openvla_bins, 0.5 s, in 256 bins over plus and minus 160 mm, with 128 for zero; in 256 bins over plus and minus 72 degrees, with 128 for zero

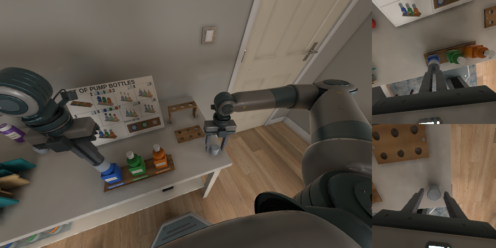R 146 123 628, 0 77 64, 100 -4 4, 67. L -305 117 418, 0 67 74, 97 -16 15, 10. Base. Camera 1383, 1 -67 -74

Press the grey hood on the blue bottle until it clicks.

128 128 128 128 128 128 132 129 138 138 128 128 128 20 128 128 128
